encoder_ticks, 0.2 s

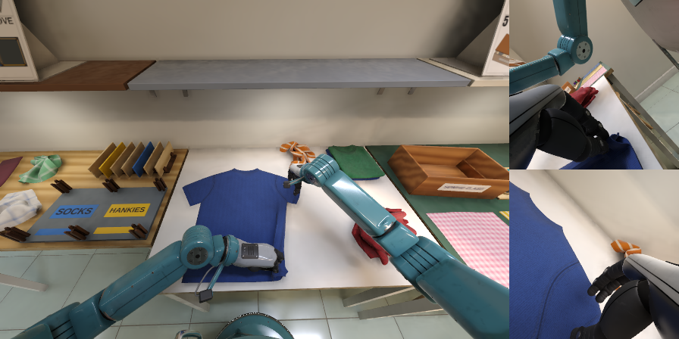R joints 42 24 -41 96 18 -76 38, 569 -160 823, 0 0 -100, 100 6 0, 48, tips 15 15 125, 21 78 126, 4 78 126. L joints 21 26 -53 120 59 -51 -35, 288 -54 823, 0 -41 -91, -4 91 -41, 0, tips 14 -40 125, 23 -51 126, 3 -51 126. Torso joints 285. Base. Head -1 46. Camera 158 -2 1341, 70 -1 -72, -2 -100 0
2527,2324,1586,3142,2252,1178,2475,48,15,15,125,21,78,126,4,78,126,2286,2349,1447,3411,2719,1466,1652,0,14,-40,125,23,-51,126,3,-51,126,285,0,0,2048,2037,2570

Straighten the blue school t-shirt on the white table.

2548,2353,1579,3120,2342,1236,2369,48,15,15,125,21,78,126,4,79,126,2287,2352,1450,3416,2717,1462,1657,0,19,-72,109,18,-28,114,5,-39,119,284,0,0,2048,2037,2570
